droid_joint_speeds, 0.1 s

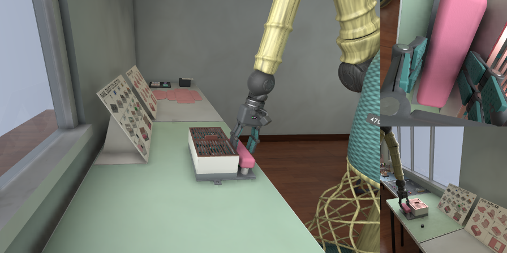R joints 149 -5 6 139 -4 -1 101, 517 -168 84, 15 0 -99, 99 0 15, 56. Torso joints 570. Base. Camera 797 507 426, -12 -92 -36, -99 11 4

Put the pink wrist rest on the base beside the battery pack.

[0.09, 0.02, 0.01, 0.01, 0.01, -0.08, -0.01, 0.50, 0.000, 0.000, 0.000, 0.00]
